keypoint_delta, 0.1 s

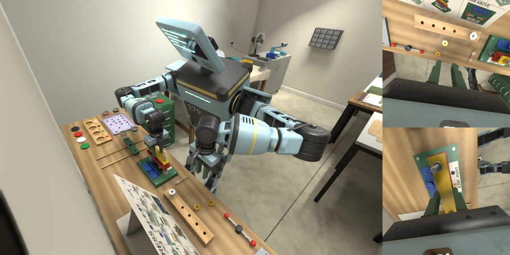R -139 642 673, 0 100 0, 76 0 66, 31. L 68 541 466, 0 100 0, -65 0 76, 25. Base. Camera 761, 3 58 82, 100 -5 0

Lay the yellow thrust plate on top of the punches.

R500502500489499490511499510 L500500500 B500500500
